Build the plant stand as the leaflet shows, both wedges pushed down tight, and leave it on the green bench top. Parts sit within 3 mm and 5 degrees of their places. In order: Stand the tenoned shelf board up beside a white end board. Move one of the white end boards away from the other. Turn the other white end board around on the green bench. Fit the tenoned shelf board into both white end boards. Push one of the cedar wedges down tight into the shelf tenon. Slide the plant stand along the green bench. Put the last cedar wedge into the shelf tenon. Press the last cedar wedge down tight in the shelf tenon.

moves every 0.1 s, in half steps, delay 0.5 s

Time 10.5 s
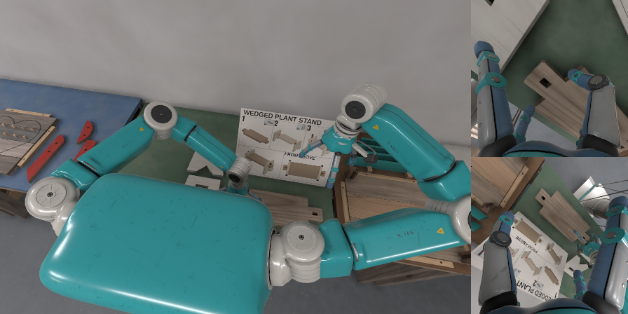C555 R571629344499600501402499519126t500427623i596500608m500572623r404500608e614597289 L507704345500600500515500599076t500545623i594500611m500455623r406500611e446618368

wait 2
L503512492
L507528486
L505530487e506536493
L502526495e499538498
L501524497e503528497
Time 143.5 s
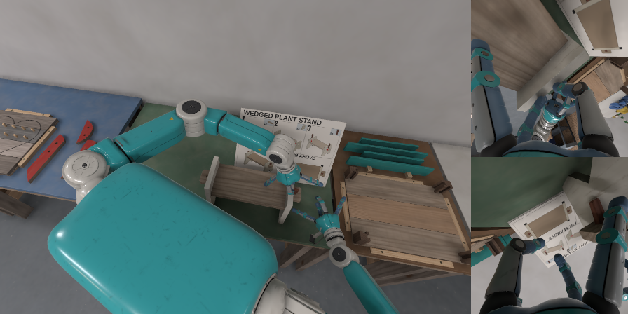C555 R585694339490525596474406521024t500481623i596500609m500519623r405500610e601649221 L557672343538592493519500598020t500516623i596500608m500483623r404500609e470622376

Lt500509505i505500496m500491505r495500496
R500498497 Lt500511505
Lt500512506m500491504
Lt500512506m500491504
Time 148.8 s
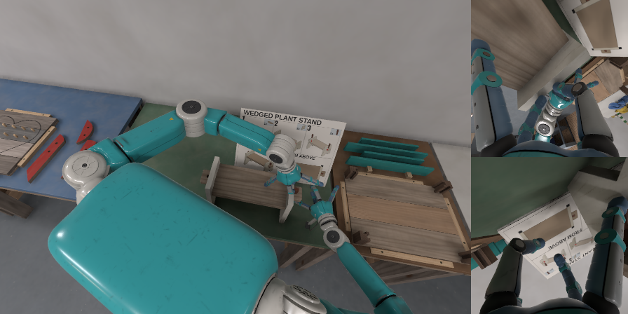C555 R584698351489525596472406521024t500481623i596500609m500519623r405500610e603653235 L557672343538592493519500598019t500516623i596500609m500484623r404500609e470622375

R483498503i506500490 L492466500t500492497m500511496
R477498505499496501500i505500491 L480476503501500501500m500513495
R472498508500494500500i504500493 L469488505501500504500m500511496
R467498509500494500500i503500494 L465494507
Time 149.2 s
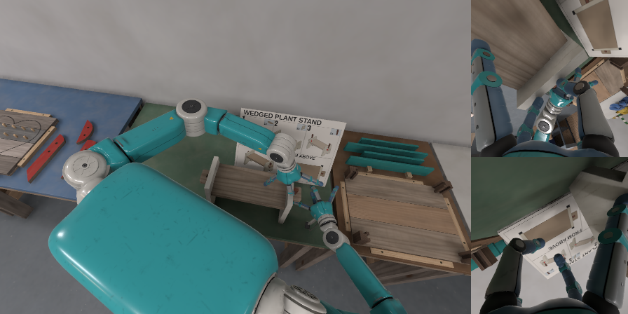C555 R584699351488524596473406521024t500481623i601500603m500519623r405500610e602656234 L556671343537593493519500598038t500524626i596500609m500473627r404500609e470621375

R460500511500494500500i503500495 L462498507500500503500
R457500514500492500500i502500495 L459498507501500504500
R456500515500492500500i502500496 L459498507500500506500
R456498512500492500500i501500497 L460496505500500506500
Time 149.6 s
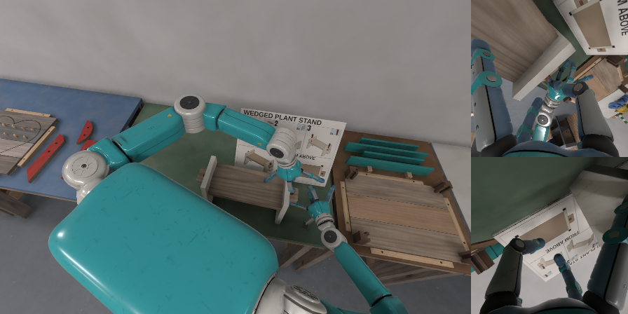C555 R580699352486525596472406520024t500481623i605500599m500519623r405500610e602655237 L554665344536593493519500598025t500517623i596500608m500479624r404500609e468617377

R455498514500492500500i501500497 L459496507
R455498514500494500500i501500497 L457498508501500504500
R459498512500494500500i501500497 L462498507
R464498512500494500500i500500498 L467498504501500504500
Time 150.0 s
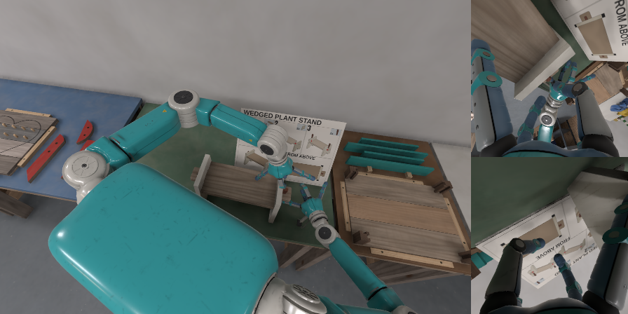C555 R573699354481525595471406519024t500481623i605500599m500519623r405500610e603655240 L547665345534594494519500598021t500517623i596500608m500483623r404500609e464617381

R474498508500496500500i500500498 L475498503
R483498505500498500500i500500498 L484498501
R489498503i501500497 L492496500
Ri501500497 L496496499
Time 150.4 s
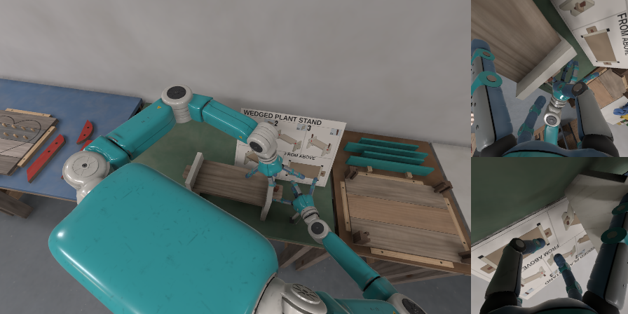C555 R564699358475525594470406517024t500481623i603500601m500519623r405500610e603655247 L538665347531595494519500598020t500517623i596500608m500483623r404500609e458616385

Ri502500496
Ri502500496
Ri502500496
R497498500i502500496 L496498501
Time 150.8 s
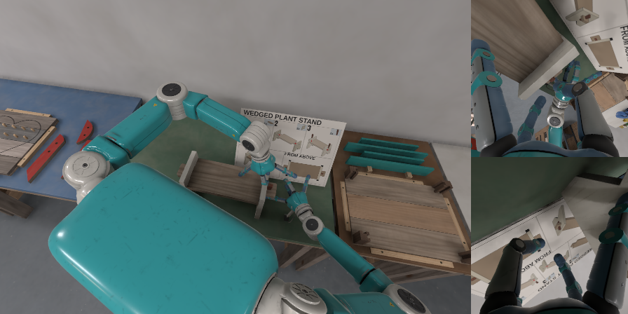C555 R558699360471525592470406516024t500481623i601500604m500519623r405500610e603655251 L533665348529596495519500598020t500517623i596500608m500483623r404500609e455616388

R492498500499504501500i502500496 L490498501500502503500
R482498504i502500496 L482500504
R473498510501500501500i503500495 L474500505
R463498514501494501500i503500495 L466500508500500503500
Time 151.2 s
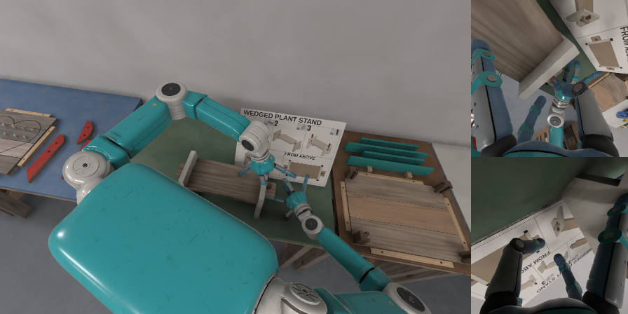C555 R557700360471525592469406516024t500481623i600500604m500519623r405500610e603655252 L532665348529596495519500598020t500517623i596500608m500483623r404500609e454616388

R457498516500492500500i503500495 L459502509501502504500
R452496519500492500500i503500494 L455502511501502504500
R450496518500492500500i503500494e488510537 L455502511501502504500
R450498518500492500500i503500494 L455502511500502506500
